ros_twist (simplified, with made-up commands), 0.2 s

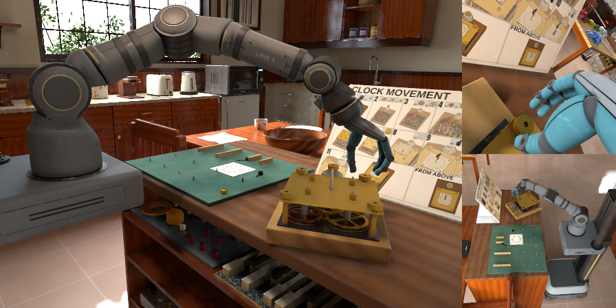R 526 -399 114, 0 1 -100, 64 -76 0, 34, tips 13 16 105, 20 62 105, 5 63 105. Base. Camera -142 -713 323, 65 71 -26, 74 -67 1

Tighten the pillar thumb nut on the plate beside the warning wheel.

twist: {linear: {x: 0.006, y: 0.063, z: 0.051}, angular: {x: 0.00, y: 0.00, z: 1.10}}
gripper: {position: 0.034}
thumb: {thumb_x: 0.000, thumb_y: 0.000, thumb_z: 0.000}
index: {index_x: 0.000, index_y: 0.000, index_z: 0.000}
middle: {middle_x: 0.000, middle_y: 0.000, middle_z: 0.000}
cmd_vel: {linear: {x: 0.000, y: 0.000}, angular: {z: 0.00}}
